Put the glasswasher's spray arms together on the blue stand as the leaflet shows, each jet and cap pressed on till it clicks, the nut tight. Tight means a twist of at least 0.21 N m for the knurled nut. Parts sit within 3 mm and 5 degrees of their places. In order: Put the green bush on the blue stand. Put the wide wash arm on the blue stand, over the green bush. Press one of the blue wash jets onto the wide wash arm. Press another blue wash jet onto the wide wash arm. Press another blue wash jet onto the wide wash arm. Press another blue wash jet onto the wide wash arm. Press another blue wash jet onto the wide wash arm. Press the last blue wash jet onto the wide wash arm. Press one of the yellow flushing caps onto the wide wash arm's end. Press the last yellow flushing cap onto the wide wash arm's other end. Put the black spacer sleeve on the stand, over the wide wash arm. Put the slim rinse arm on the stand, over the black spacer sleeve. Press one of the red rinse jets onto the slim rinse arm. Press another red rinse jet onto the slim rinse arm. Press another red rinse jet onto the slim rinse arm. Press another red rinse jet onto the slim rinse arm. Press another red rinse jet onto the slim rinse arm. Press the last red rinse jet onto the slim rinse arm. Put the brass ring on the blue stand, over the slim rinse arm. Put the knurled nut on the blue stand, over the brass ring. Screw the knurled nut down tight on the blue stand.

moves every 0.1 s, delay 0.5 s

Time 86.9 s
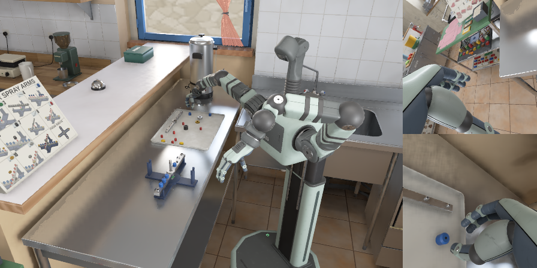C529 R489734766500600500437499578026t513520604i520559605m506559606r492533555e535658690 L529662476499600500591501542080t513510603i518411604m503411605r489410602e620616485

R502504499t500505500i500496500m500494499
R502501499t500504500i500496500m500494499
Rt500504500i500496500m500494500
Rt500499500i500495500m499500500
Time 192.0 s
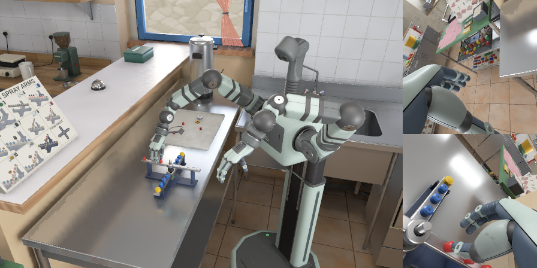C529 R454720583499600501451500413022t513522605i520557605m505557605r491534555e518631611 L530662476499600500591501542080t513510603i518411604m503411605r489410602e621616486

R500502501
R501497502
R501490506
R502484512
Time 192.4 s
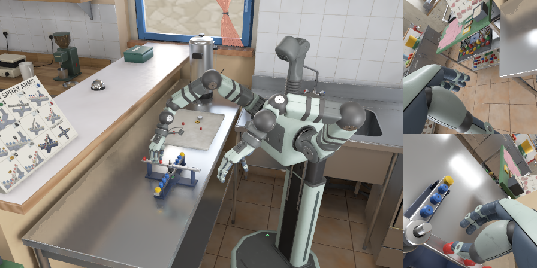C529 R454720583499600501451500413022t512522604i520557605m505557605r491534555e517632610 L530662476499600500591501542080t513510603i518411604m503411605r489410602e620616486

R504482523
R505485533500501500500
R504490544t500499500
R503494550500501500500
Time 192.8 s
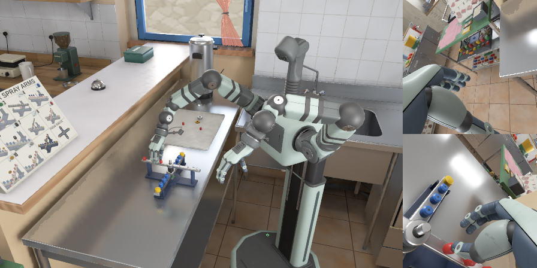C529 R454720583499600501451501413022t512522605i520557605m505557605r491534555e517631610 L529663475500600500591500542080t513510603i518411604m503411605r489410602e620617486

R503497553
R504500553500501500500
R505501553500502500500
R505502553
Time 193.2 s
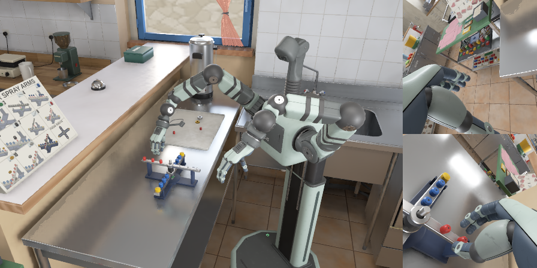C529 R456713597499600501450500413022t512522605i520557605m505557605r491534555e520626618 L530662476499600500591501542080t513510603i518411604m503411605r489410602e621616486

R505504554500502500500
R505505554
R505506553500501500500
R504507553500502500500
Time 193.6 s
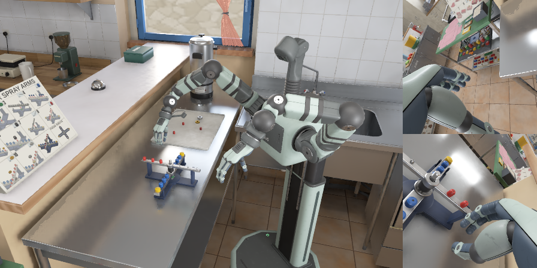C529 R457713616499600501449500414022t512522605i520557605m505557605r491534555e519625627 L529662476499600500591501542080t513510603i518411604m503411605r489410602e620616486

R504508553
R505508552500501500500
R505509552500501500500
R505510551499502500500
